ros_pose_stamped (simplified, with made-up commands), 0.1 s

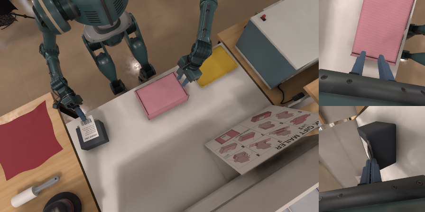R 451 -337 946, 95 11 -31, -31 4 -95, 0. L 541 163 1009, 0 -35 -94, -100 -1 0, 30. Base. Camera 845 -88 1826, -29 11 -95, 48 87 -4
right_pose: {position: {x: 0.4515, y: -0.3371, z: 0.9459}, orientation: {x: -0.581, y: 0.561, z: -0.373, w: 0.456}}
right_gripper: {position: 0.0003}
left_pose: {position: {x: 0.5410, y: 0.1626, z: 1.0086}, orientation: {x: 0.701, y: -0.691, z: 0.124, w: 0.125}}
left_gripper: {position: 0.0303}
base: {forward: 0.0000, left: 0.0000, turn_left: 0.000}

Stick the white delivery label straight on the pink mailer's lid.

right_pose: {position: {x: 0.4443, y: -0.3369, z: 0.9665}, orientation: {x: -0.578, y: 0.561, z: -0.373, w: 0.460}}
right_gripper: {position: 0.0000}
left_pose: {position: {x: 0.5412, y: 0.1623, z: 1.0089}, orientation: {x: 0.701, y: -0.691, z: 0.124, w: 0.125}}
